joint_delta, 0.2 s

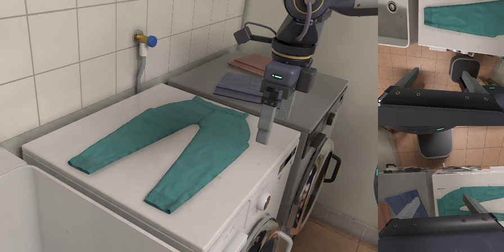R joints -63 42 -41 66 8 90 27, 444 42 282, 0 0 -100, 0 100 0, 110. L joints 20 9 -4 83 -18 80 -22, 393 450 231, 0 0 -100, 0 -100 0, 110. Torso joints 499. Base. Camera 259 1038 525, 41 -78 -48, -86 -51 10

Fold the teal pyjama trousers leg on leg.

R499500500500500501501500 L501501500498501501499500
